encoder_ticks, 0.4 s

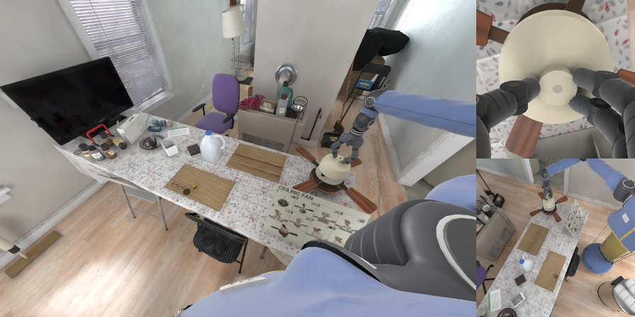R joints 92 90 -106 88 -75 0 -116, 513 -862 1005, 0 0 -100, -92 -39 0, 31, tips 0 -27 176, 15 26 177, -15 25 177. Torso joints 881. Base. Head -23 46. Camera 128 -44 1698, 64 -27 -72, -39 -92 -1
3091,3076,839,3044,1190,2053,732,31,0,-27,176,15,26,177,-15,25,177,881,0,0,2048,1788,2569

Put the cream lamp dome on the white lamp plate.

3086,3056,837,3034,1174,2043,743,16,0,-1,165,15,4,169,-15,6,171,881,0,0,2048,1789,2569
